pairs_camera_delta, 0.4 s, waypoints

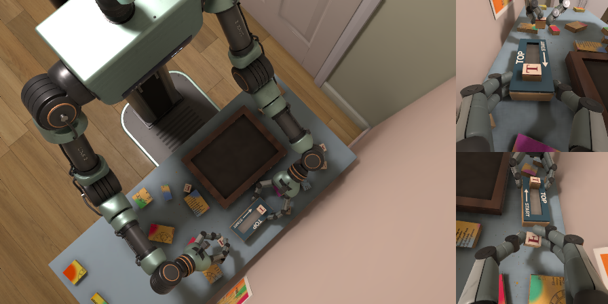R -21 279 1263, 62 -26 74, 68 65 -34, 14, tips 0 -17 144, 12 9 144, -12 20 147. L 117 179 1323, -61 69 38, -71 -69 13, 59, tips 0 39 146, 12 -37 146, -12 -38 146. Base. Camera 1361, 0 -17 -99

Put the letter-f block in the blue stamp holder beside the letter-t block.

R: position x=+34 y=-29 z=-14 rotation rx=-0.7 ry=-0.1 rz=-3.5 grip=-13 thumb thumb_x=+0 thumb_y=+8 thumb_z=-3 index index_x=+0 index_y=+0 index_z=+0 middle middle_x=+0 middle_y=-14 middle_z=-4 | L: position x=+0 y=+0 z=+0 rotation rx=+0.2 ry=-0.1 rz=+0.1 grip=-15 thumb thumb_x=+0 thumb_y=-26 thumb_z=-6 index index_x=+0 index_y=+19 index_z=-3 middle middle_x=+0 middle_y=+20 middle_z=-4 | base forward=+0 left=+0 turn_left=+0.0
